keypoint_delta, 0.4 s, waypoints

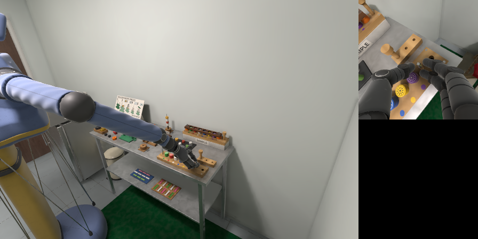R 44 781 976, 59 77 26, 6 28 -96, 14, tips 0 -19 176, 15 20 178, -15 14 176. Base. Camera 1702, -3 43 90, 100 8 0

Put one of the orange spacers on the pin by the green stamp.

R499494500500498506501501495t500497500i500501500m500506501 B500500500
